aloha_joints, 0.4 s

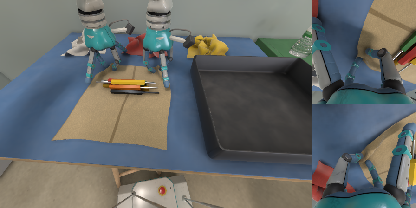R joints 75 23 -84 72 82 -73 -32, 485 -68 13, -2 0 -100, -11 99 1, 12, tips 0 -12 123, 93 0 111, 0 14 124, -96 0 108. L joints 74 22 -82 63 -99 73 -67, 523 91 13, 0 0 -100, -55 -84 0, 16, tips 0 14 123, 96 0 108, 0 -15 123, -96 0 109. Torso joints 467. Base. Head -9 52. Camera 151 -11 253, 61 -9 -78, -15 -99 0
[1.287, 0.391, -1.429, 1.103, -1.726, 1.281, -1.173, 0.12, 0.000, 0.014, 0.123, 0.096, 0.000, 0.108, 0.000, -0.015, 0.123, -0.096, 0.000, 0.109, 1.302, 0.400, -1.475, 1.253, 1.423, -1.274, -0.558, 0.10, 0.000, -0.012, 0.123, 0.093, 0.000, 0.111, 0.000, 0.014, 0.124, -0.096, 0.000, 0.108, 0.467, 0.000, 0.000, 0.000, -0.150, 0.902]

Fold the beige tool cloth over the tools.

[1.286, 0.384, -1.432, 1.107, -1.729, 1.281, -1.159, 0.02, 0.000, 0.006, 0.123, 0.096, 0.000, 0.108, 0.000, -0.008, 0.123, -0.096, 0.000, 0.109, 1.304, 0.384, -1.474, 1.240, 1.422, -1.276, -0.555, 0.00, 0.000, -0.004, 0.123, 0.096, 0.000, 0.108, 0.000, 0.006, 0.123, -0.096, 0.000, 0.108, 0.467, 0.000, 0.000, 0.000, -0.150, 0.902]
